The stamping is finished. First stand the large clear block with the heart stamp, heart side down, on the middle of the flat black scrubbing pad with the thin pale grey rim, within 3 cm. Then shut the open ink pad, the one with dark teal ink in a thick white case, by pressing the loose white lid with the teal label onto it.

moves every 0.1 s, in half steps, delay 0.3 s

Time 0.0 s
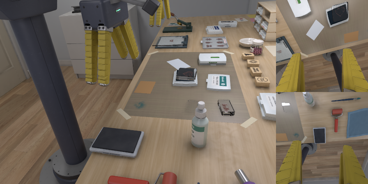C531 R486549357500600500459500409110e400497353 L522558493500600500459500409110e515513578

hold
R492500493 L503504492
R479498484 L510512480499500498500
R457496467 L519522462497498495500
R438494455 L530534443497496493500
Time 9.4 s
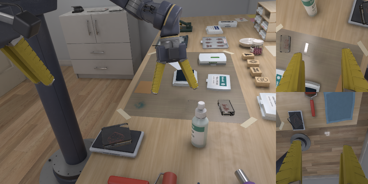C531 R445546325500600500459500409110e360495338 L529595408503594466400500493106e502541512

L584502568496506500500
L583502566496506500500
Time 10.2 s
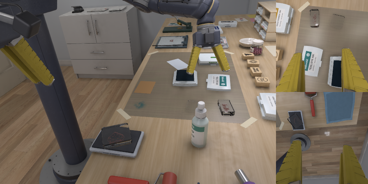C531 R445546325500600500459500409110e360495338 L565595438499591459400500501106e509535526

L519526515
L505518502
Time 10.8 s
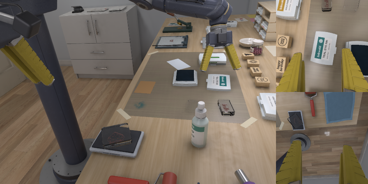C531 R445546325500600500459500409110e360495338 L577601447498590457400499503106e510533523

L498522501
L498526501
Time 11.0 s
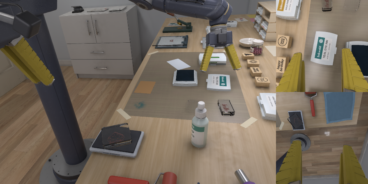C531 R445546325500600500459500409110e360495338 L577601447498591458400500503106e510533523

L500526500
L500522500
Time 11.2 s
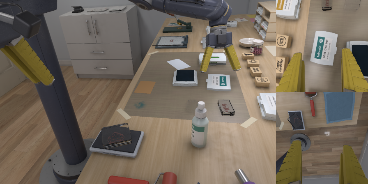C531 R445546325500600500459500409110e360495338 L577604447498591458400500503106e509534522

L499516498500500500466
L500508500
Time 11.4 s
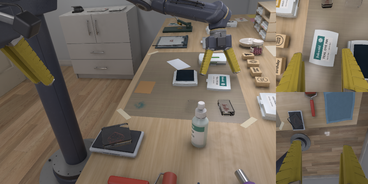C531 R445546325500600500459500409110e360495338 L577606447498591458400500503106e508534521

L500504500
hold
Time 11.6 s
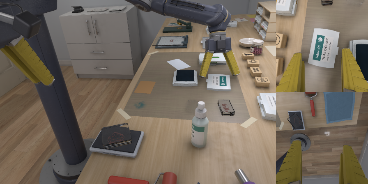C531 R445546325500600500459500409110e360495338 L577608447498591458400500503106e508534519

hold
hold
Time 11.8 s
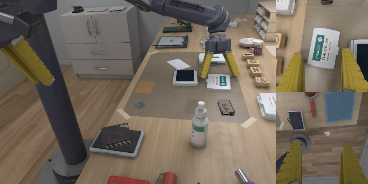C531 R445546325500600500459500409110e360495338 L577609447498591458400500503103e508534519

L500502500
hold
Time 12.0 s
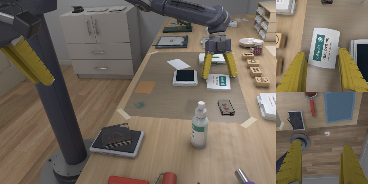C531 R445546325500600500459500409110e360495338 L577609447499591458400500503085e508534519

L500504500
hold
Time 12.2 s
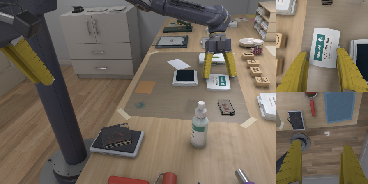C531 R445546325500600500459500409110e360495338 L577608447498591458400499503084e508534518

hold
L500488500
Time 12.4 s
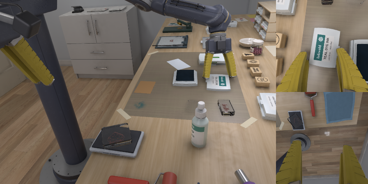C531 R445546325500600500459500409110e360495338 L577608447498591458400499503084e508534518

L498470501
L495450503499498498500
